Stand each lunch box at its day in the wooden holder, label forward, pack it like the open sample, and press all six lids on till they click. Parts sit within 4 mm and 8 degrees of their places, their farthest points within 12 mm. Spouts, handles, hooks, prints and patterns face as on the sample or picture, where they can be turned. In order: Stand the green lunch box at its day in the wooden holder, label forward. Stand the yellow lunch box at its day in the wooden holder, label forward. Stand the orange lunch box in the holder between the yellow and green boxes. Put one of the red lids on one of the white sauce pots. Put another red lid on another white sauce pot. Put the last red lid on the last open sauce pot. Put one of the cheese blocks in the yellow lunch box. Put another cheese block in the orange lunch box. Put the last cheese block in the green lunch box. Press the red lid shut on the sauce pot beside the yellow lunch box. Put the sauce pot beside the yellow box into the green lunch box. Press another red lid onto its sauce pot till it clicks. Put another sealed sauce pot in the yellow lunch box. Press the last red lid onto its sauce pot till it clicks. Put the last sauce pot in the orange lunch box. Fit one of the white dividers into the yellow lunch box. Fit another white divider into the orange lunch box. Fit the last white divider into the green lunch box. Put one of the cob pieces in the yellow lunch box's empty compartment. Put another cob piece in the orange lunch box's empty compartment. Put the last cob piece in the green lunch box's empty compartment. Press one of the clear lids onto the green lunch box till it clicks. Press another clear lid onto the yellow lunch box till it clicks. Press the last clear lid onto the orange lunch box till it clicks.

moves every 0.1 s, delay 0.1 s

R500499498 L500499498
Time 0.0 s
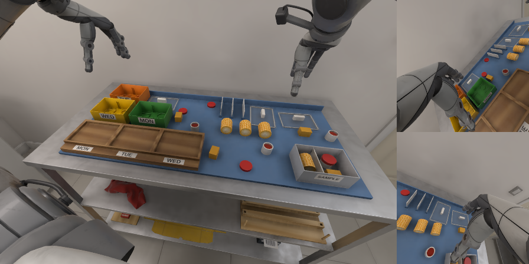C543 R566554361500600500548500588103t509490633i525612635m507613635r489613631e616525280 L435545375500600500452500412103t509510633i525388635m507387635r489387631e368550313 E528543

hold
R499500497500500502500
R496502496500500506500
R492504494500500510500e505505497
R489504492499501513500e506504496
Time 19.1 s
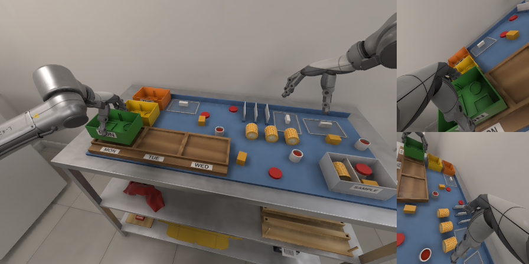C542 R581569363500600500443500582103t509490633i525612635m506613635r489613631e646541273 L425596371497600506480505402103t509512631i525390634m507391635r489390632e360574285 E500542

Lt495485501m500510500
Lt495485501
Lt495485501
Lt495485502
Lt495485501
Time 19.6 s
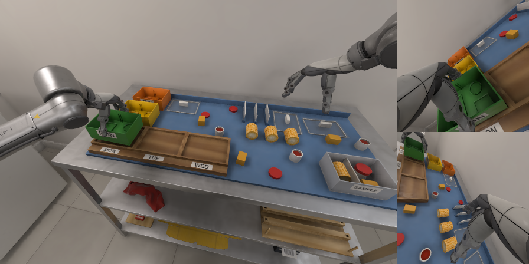C542 R581569362500600500443500582103t509490633i525612635m506613635r489613631e646541273 L425596371497600506480505402103t509512631i525390634m507391635r489391632e360574285 E500542

Lt495484501
Lt495485501
Lt495486501
L501499499t494485501r501505501
Lt494485501
Lt494485501
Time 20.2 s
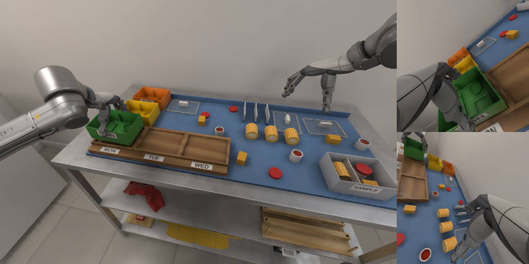C542 R581569362500600500443500582103t509490633i525612635m506613635r489613631e646541273 L426597371497600506480505402103t509512631i525390634m507391635r489391632e360574285 E500542

Lt494485501i499516503r500505501
Lt494485501
L500499500501500500500t494485501
L500500501502500499500t494485501
L500502501502500499500t494485501
L499504500t494485501
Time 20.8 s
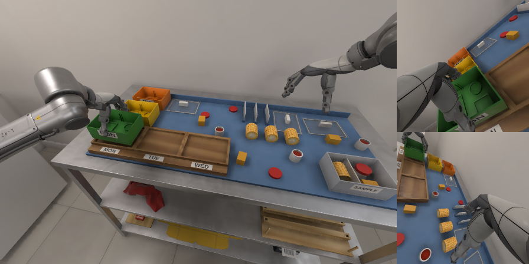C542 R580569362500600500443500582103t509490633i525612635m506613635r489613631e646541273 L426597372497600508480507402103t509512631i525390635m507391635r489391632e360575285 E500542

L499506499t494485501
L500506499t494485501i499515503
L501504498t494485501
L501501497t494485501
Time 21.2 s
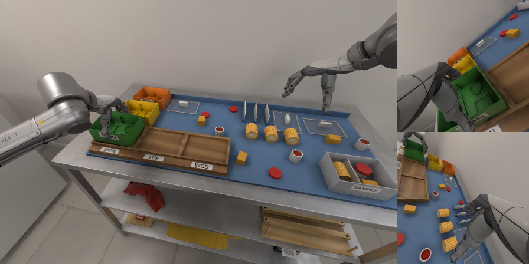C542 R581569362500600500443500582103t509490633i525612635m506613635r489613631e646541273 L426600372497600508480508402103t509512631i526390635m507391635r489391632e360577284 E500542

L501500496500500499500t494485501
L500501499498500498500t494485501
L499503502495500497500t494485502
L499505502494500497500t494485502
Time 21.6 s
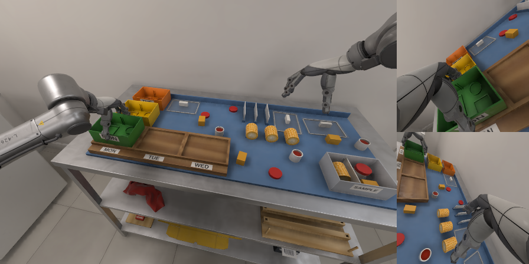C542 R581569362500600500443500582103t509490633i525612635m506613635r489613631e646541273 L426601372499600506480506402103t509512631i525390635m507391635r489391632e360577284 E500542

L499504502496500498500t494485501
Lt493485501i499516503
Lt493486501
L500499499500500500500t493486501
Lt493485501
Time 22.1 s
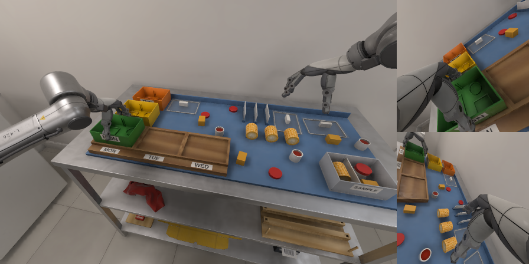C542 R581569362500600500443500582103t509490633i525612635m506613635r489613631e646541273 L426602373502600501480501402103t509512631i526390635m507391635r489390632e360577285 E500542

Lt493485501
Lt493485501
Lt493485501
Lt493485501
Lt496491501i500509502m500506500r500503501
Lt499499500i500502500m500501500r500501500
Lt500501500i500499500m500499500r500499500
L500499499
Lt500500499i500499500m500499500r500499500
Lt500500499i500500501m500499500r500499500
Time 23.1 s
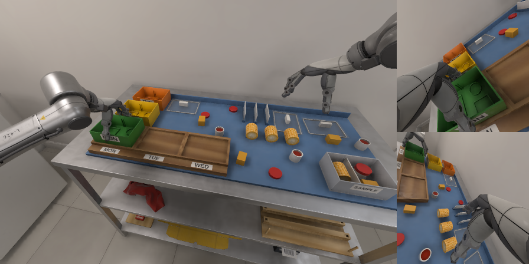C542 R581569362500600500443500582103t509490633i525612635m506613635r489613631e646541273 L426603373502600501480501402103t508515630i526387634m507389635r489389632e360577285 E500542

Lt500503498i500497500m500496500r500496499
Lt499509496i499492496m500490495r500489495
Lt498513495i499486491m500487492r500489493
Li499482487m500488493r500490493
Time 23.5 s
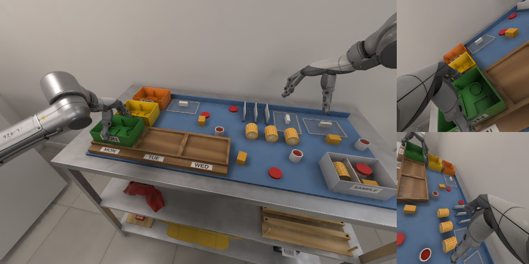C542 R581569362500600500443500582103t509490633i525612635m506613635r489613631e646541273 L426602373502600501480501402103t508521627i525382633m507382632r489381628e360577285 E500542

Li500491492r500493495
Lt500503499i500500499
Lt500501499i500504503
Lt500498500i500503502
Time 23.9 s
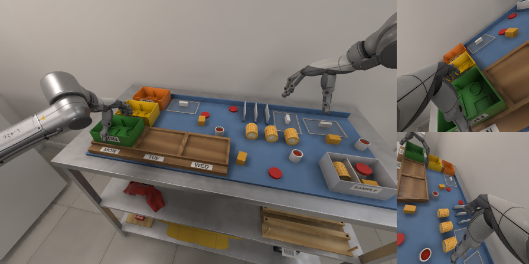C542 R581569362500600500443500582103t509490633i525612635m506613635r489613631e646541273 L426603373502600501480501402103t507528625i525371624m507373627r489373622e360577285 E500542

Lt500497501i500502501
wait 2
L499492499
L500484501t500499500i500502501m500503501r500501501
L503479510t501495501i500505503m500506503r500504503
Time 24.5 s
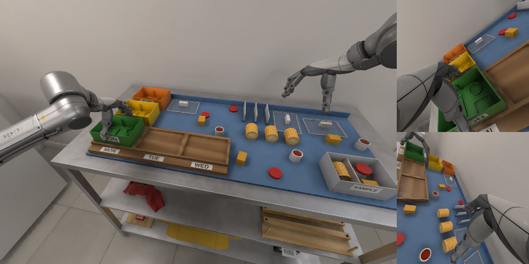C542 R581569362500600500443500582103t509490633i525612635m506613635r489613631e646541273 L425601373502600501480501402103t507525626i525373626m507373627r489372622e360576285 E500542

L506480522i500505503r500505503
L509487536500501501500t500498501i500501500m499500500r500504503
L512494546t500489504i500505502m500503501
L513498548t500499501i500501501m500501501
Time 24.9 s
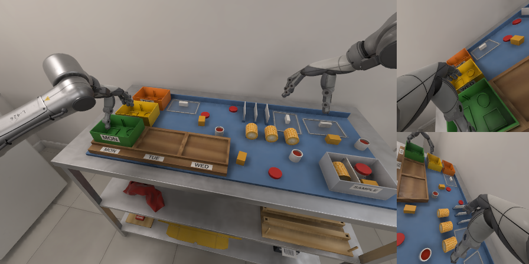C542 R581569363500600500443500582103t509490633i525612635m506613635r489613631e646541274 L428594382501600500480501402103t508520627i524378628m507378629r489377625e366573295 E500542

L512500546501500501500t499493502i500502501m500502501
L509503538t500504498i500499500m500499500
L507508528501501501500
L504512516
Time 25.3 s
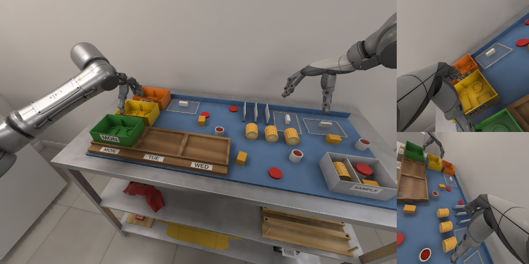C542 R580569362500600500443500582103t509490633i525612635m506613635r489613631e646540273 L433595402500600499479500402103t508515629i524380629m507379630r489378626e378573308 E500542

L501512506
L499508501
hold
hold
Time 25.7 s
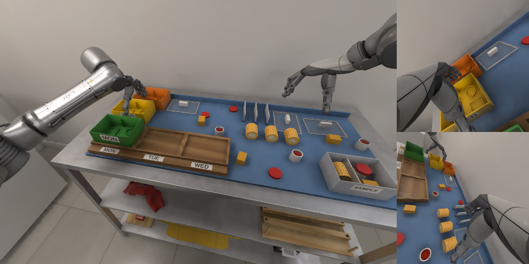C542 R580569362500600500443500582103t509490633i525612635m506613635r489613631e646540273 L434599406500600500478500402103t508519628i524379629m507378630r489378626e382575310 E500542

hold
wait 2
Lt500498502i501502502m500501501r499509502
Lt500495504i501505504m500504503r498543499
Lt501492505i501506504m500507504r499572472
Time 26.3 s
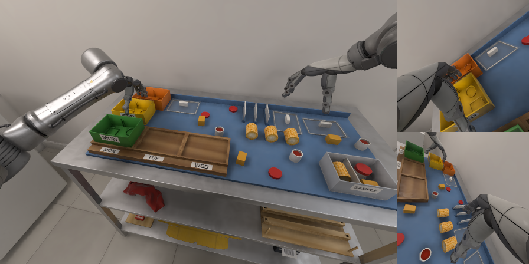C542 R580569362500600500443500582103t509490633i525612635m506613635r489613631e646540273 L434599406500600500478500402103t508519628i525379630m507378630r489380627e382575310 E500542

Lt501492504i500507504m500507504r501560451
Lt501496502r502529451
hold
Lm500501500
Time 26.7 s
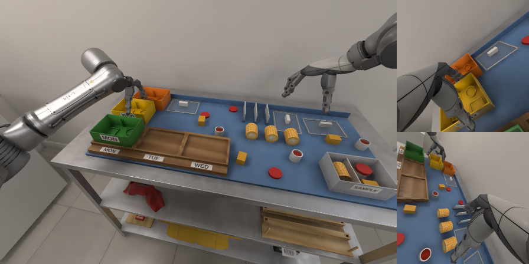C542 R580569362500600500443500582103t509490633i525612635m506613635r489613631e646540273 L434599406500600500478500402103t509510633i525388635m507386635r489455582e382575310 E500542

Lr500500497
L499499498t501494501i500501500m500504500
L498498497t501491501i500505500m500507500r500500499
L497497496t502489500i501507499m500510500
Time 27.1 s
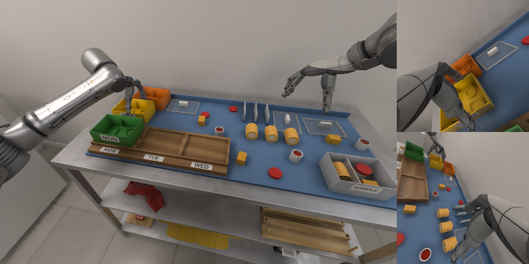C542 R580569362500600500443500582103t509490633i525612635m506613635r489613631e646540273 L434599406500600500478500402103t509509633i525391636m507388635r489456572e382575310 E500542

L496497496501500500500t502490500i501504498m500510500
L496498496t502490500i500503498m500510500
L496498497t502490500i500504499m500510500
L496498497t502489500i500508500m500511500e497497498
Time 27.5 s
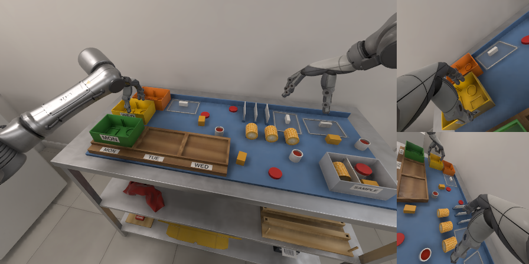C542 R580569362500600500443500582103t509490633i525612635m506613635r489613631e646540273 L433599405500600501478501402078t511495634i526399635m506401635r489456571e380575309 E500542

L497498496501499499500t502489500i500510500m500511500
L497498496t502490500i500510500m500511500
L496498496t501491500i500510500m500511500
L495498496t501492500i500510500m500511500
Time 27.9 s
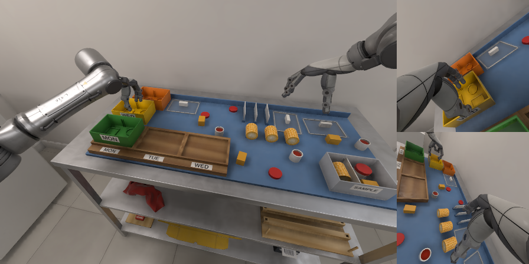C542 R580569362500600500443500582103t509490633i525612635m506613635r489613631e646540273 L431598404501600502479502402052t513481634i525411635m506415635r489456571e378574308 E500542

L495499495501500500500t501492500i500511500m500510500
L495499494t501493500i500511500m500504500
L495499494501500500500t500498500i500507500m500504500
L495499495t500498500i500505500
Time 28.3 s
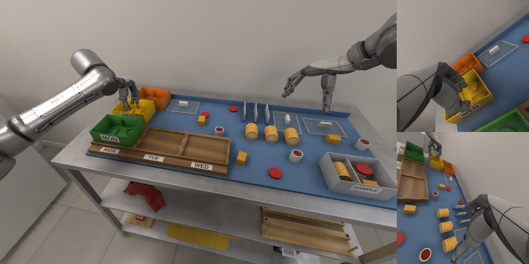C542 R580569362500600500443500582103t509490633i525612635m506613635r489613631e646540273 L429598403501600503479503402029t515471634i526425635m506427635r489456571e376574306 E500542

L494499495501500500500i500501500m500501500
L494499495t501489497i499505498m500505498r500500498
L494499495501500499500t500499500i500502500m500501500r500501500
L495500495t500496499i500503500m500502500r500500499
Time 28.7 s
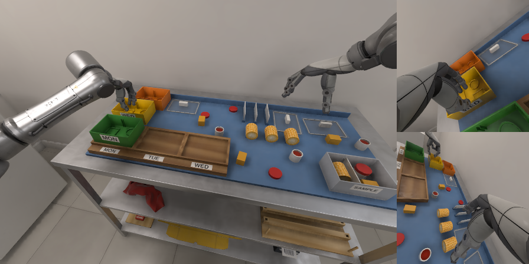C542 R580569362500600500443500582103t509490633i525612635m506613635r489613631e646540273 L427598401500600504479504402021t516467633i525430635m506430635r489456571e374575303 E500542

L496501496t501488497i499507499m500506498r500499497
L497501497t500501500i500499500m501500500r500500501
L498501498501500500500t499507502m500497501
L499501498m500495502
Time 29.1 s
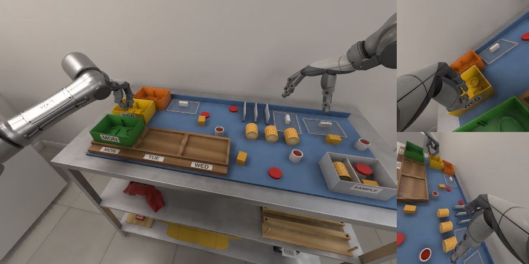C542 R581569362500600500443500582103t509490633i525612635m506613635r489613631e646540273 L426598400501600505479505402008t517459632i525435634m507435633r489456569e372575301 E500542

L499501497
L498501497
L498502498
hold
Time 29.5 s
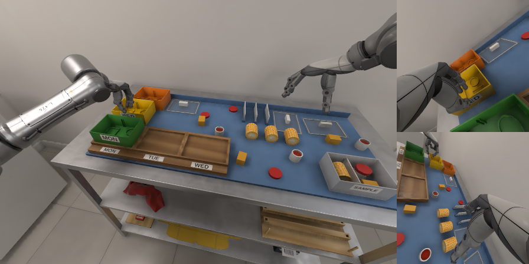C542 R580569362500600500443500582103t509490633i525612635m506613635r489613631e646540273 L425599399501600506479506402022t515468634i525430635m507430635r489457572e372576300 E500542

L499501498
L499501498
hold
hold
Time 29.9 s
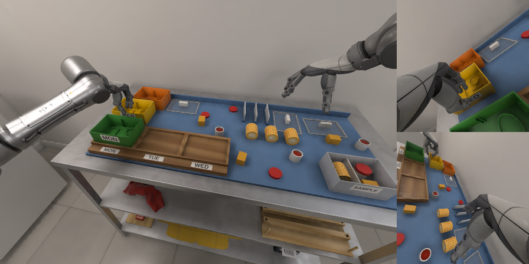C542 R580569362500600500443500582103t509490633i525612635m506613635r489613631e646540273 L425600399501600506479506402022t515468634i525430635m507430635r489457572e371576300 E500542

hold
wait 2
L499505499
L499512499
L499514499
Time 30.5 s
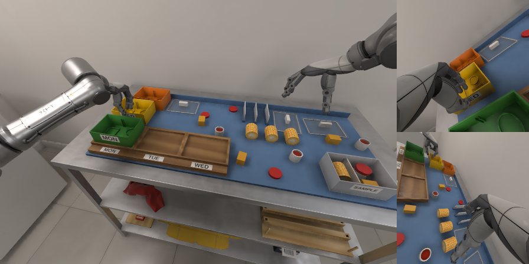C542 R580569362500600500443500582103t509490633i525612635m506613635r489613631e646540273 L425602399501600506479506402022t515468634i525430635m507430635r489457572e371577300 E500542

L499512499
L499509499
L500506499
hold
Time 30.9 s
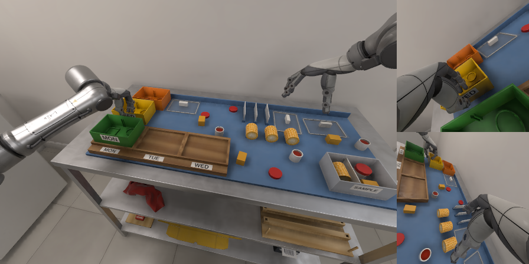C542 R580569362500600500443500582103t509490633i525612635m506613635r489613631e646540273 L424607399501600506479506402022t515468634i525430635m507430635r489457572e372580299 E500542

hold
Lt500498500m500502500
Lt501495500i500504500m500505500
Lt501495500m500505500
Lt501495500i500504500m500505500
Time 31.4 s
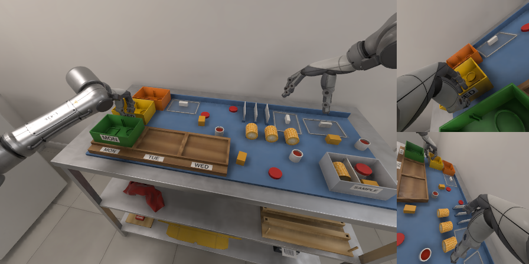C542 R580569362500600500443500582103t509490633i525612635m506613635r489613631e646540273 L424607399501600506479506402018t516466634i525431635m507432635r489457572e372580299 E500542

Lt501496500i500504500m500505500
Lt501496500i500504500m500505500
Lt501496500i500504500m500506500
Lt500501500i500504500m500500499
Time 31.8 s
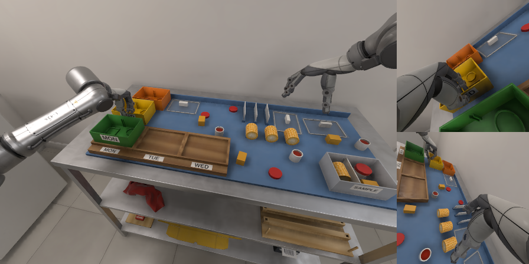C542 R580569362500600500443500582103t509490633i525612635m506613635r489613631e646540273 L424607399501600506479506402007t517461634i525437635m507438636r489457572e372580299 E500542

Li500504500m500499499
Li500504500
Li500505500
Lt501491497i499503498m500504498r500500499
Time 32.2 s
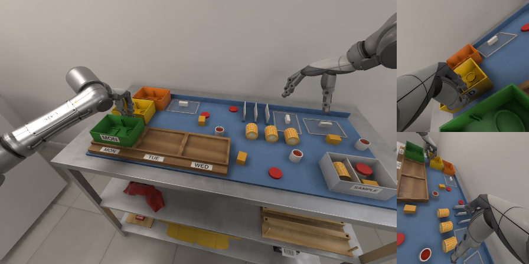C542 R580569362500600500443500582103t509490633i525612635m506613635r489613631e646540273 L424607399501600506479506402005t516462634i525442635m507438635r489457572e372580299 E500542

Lt503473490i497510495m499513494r500500497
Lt505460480i496517491m498519490
Lt505459477i496519490m498521488r500500497
Lt505461478i497520490r500500497
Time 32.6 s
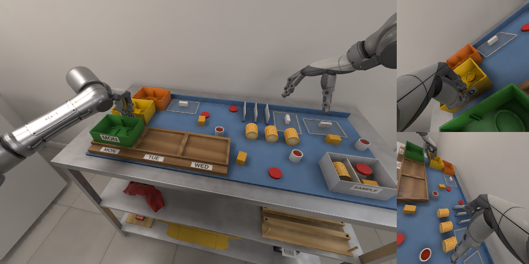C542 R580569362500600500443500582103t509490633i525612635m506613635r489613631e646540273 L424607399501600506479506402000t517457633i523444634m509439635r489457569e372580299 E500542

Lt505461477i498521489r500500497
Lt505461477i496520490m496521488r500500497
Lt505461477r500499497
L500498499t505461478r500499497
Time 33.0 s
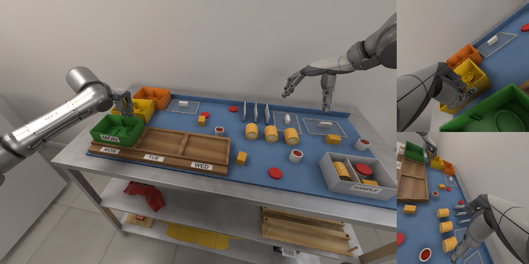C542 R580569362500600500443500582103t509490633i525612635m506613635r489613631e646540273 L424607399501600506479506402000t517457633i525444635m508440635r489457565e372580299 E500542

L500492499t505461478r500499497
L500483499t505461477r500499498
L500472499t505461477r500499498
L501462498t504462478m497522487r500499499
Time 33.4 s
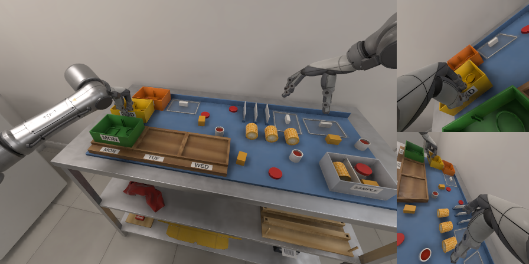C542 R581569362500600500443500582103t509490633i525612635m506613635r489613631e646540273 L425604399501600506479506402000t517457633i525443635m508440635r489455562e372579299 E500542

L507455494t504462478i495521489r500498499
L515455488t504462478
L526466480501500501500t504462478
L535479473502501501500t504462478e504494506
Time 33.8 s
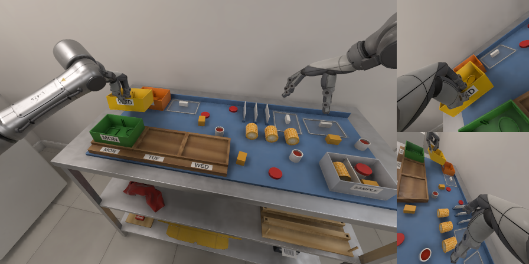C542 R581569362500600500443500582103t509490633i525612635m506613635r489613631e646540273 L428587396501600506479506402000t518456633i525443635m507440635r489453560e372570302 E500542

L541491469503501500500t504462478e505500505
L542499468t504462478e509507507
L542504468502500500500t504462478m498523486
L542505468502500500500t504463478
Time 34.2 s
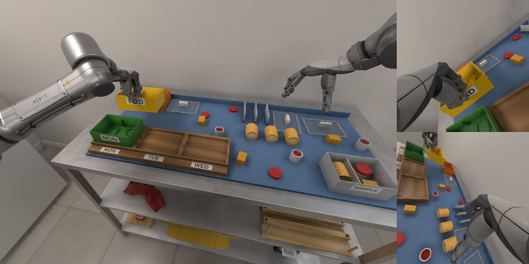C542 R580569362500600500443500582103t509490633i525612635m506613635r489613631e646540273 L444582384500600509479509403000t518456633i525443635m507439635r489453560e374570305 E500542

L543504468502500500500t504463479
L543503468502500500500t503463479
L542503468502500500500t503463479
L542503468502500500500t503463479i495520490
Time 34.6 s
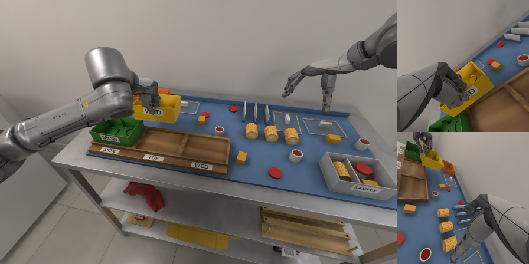C542 R580569362500600500443500582103t509490633i525612635m506613635r489613631e646541273 L463584371500599513479513403000t518456633i525443635m508439635r489453560e382575310 E500542

L542503468502501500500t503463479
L542503468502501500500t503463479
L542503468502500500500t503463479m497523485e537501520
L541503468502500500500t503463479e533485521
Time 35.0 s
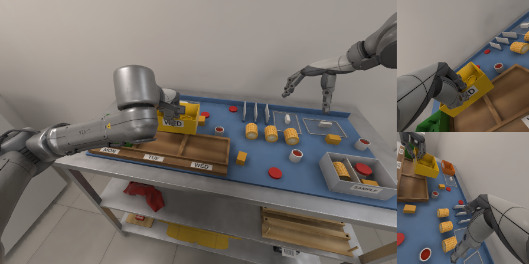C542 R580569362500600500443500582103t509490633i525612635m506613635r489613631e646541273 L481586357500599516479516404000t518456633i525443635m508439635r489453560e396579318 E500542

L539504470503500500500t503463479e529471521
L536507472503500500500t503463479e527466519
L526513479t503463479e520471513
L517518485t503463479e513487507
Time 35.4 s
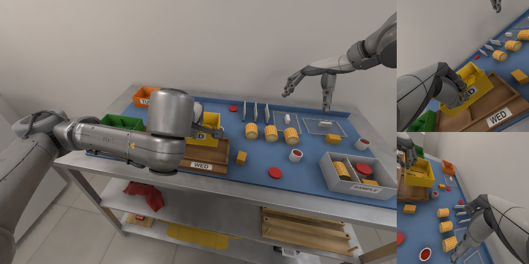C542 R580569362500600500443500582103t509490633i525612635m506613635r489613631e646540273 L498589345499598521479520404000t518456633i525443635m507440635r489453560e409568327 E500542

L507518492t503463479
L502514496t503463479
L500507498t503463479
L499501499500501500500t502463479
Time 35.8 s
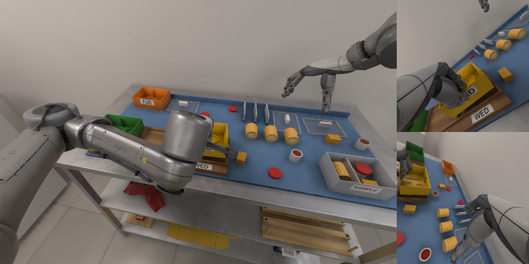C542 R580569362500600500443500582103t509490633i525612635m506613635r489613631e646541273 L503596341499598521479520404000t518456633i525443635m507439635r489453560e414567329 E500542

Lt502463480m498524485
Lt502463480
Lt502463480
Lt502463479m499523485
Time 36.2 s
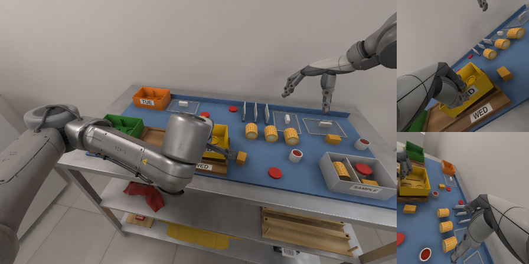C542 R580569362500600500443500582103t509490633i525612635m506613635r489613631e646540273 L503597341499598520478520404000t518456633i525443635m506440635r489453560e413567329 E500542

Lt502463479
Lt502463479
Lt502463480
Lt502463480
Lt502463480
Lt501463480
Lt501463480
Lt501463480
Lt501464480
Lt501464480
L498499499502501500500t501464480
L498501498504504499500t501464480
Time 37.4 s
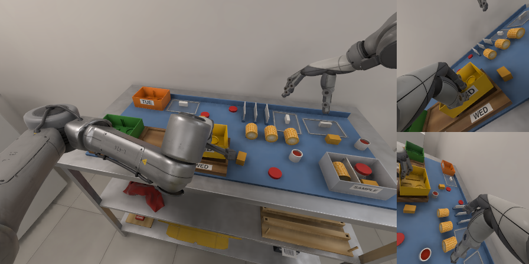C542 R580569362500600500443500582103t509490633i525612635m506613635r489613631e646541273 L503597341499598520478520404000t517456633i525443635m506440635r489453560e413567329 E500542

L498502498506506499500t501464480
L498502498507507499500t500464480
L498503498505506499500t500464480
L498505498t500464480
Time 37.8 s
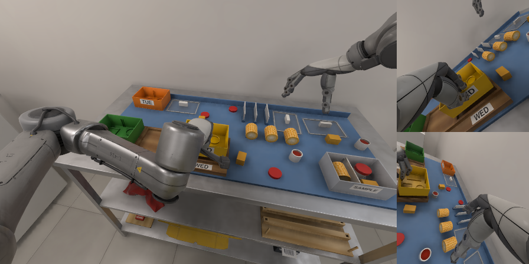C542 R580569362500600500443500582103t509490633i525612635m506613635r489613631e646541273 L503598341502596528471527408000t517456633i525443635m506440635r489453560e410568327 E500542

L499506499t500464480
L500505499t500464480m499524484
L500503498t500464480
L500501496t500464480
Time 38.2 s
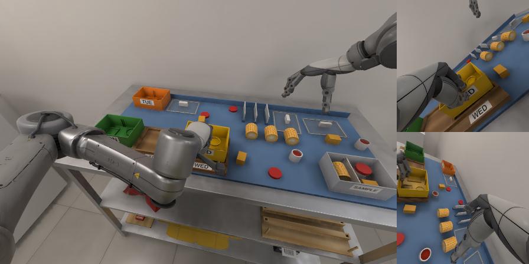C542 R580569362500600500443500582103t509490633i525612635m506613635r489613631e646541273 L503600341503596529469529409000t517456633i525443635m506440635r489453560e408571326 E500542

L500501497499500499500t500464480
L499501500497500498500t499464480
L498502502496500497500t499464480
L497502502495500497500t499464480
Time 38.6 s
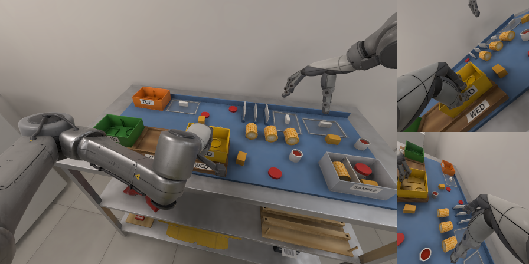C542 R580569362500600500443500582103t509490633i525612635m506613635r489613631e646541273 L503601341504596527469527409000t517457633i525443635m506440635r489453560e408572326 E500542

L497502501496500498500t499464480
Lt499464480e496497499
Lt499464480
Lt499464480
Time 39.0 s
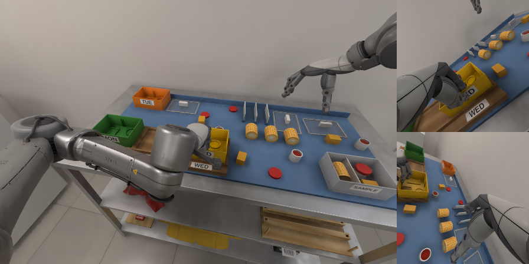C542 R580569362500600500443500582103t509490633i525612635m506613635r489613631e646541273 L503603341507597522470523407000t517457633i525443635m506440635r489453560e405572325 E500542

Lt498464480
Lt498464480
L499498499t498464480
Lt498464480i496519490
Lt498464480m499524484
L499499499t498481492i498510496m500513493
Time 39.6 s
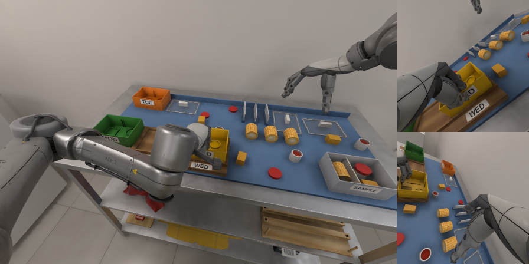C542 R580569362500600500443500582103t509490633i525612635m506613635r489613631e646541273 L503603341507597522470523407000t517457633i524443635m506440635r489453560e405572325 E500542

Lt500501500i501500500m500501500
Li501499500m499500500
Li501499500m499499500
Lt500499499
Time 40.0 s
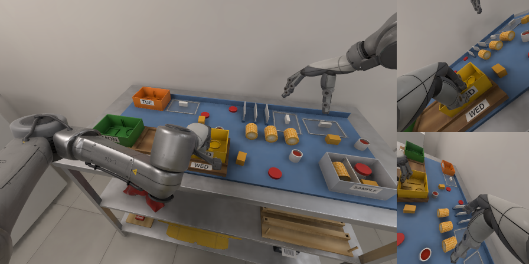C542 R580569362500600500443500582103t509490633i525612635m506613635r489613631e646541273 L503603341507597522470523407003t517459634i525441635m506438636r489453560e405572325 E500542

Lt500500499i500499499m500499499
Lt499504500i500495500m500496499
Lt499506500i500492500m500494499r500502505
Lt499505501i500494501m501496501
Lm501499501r500501506
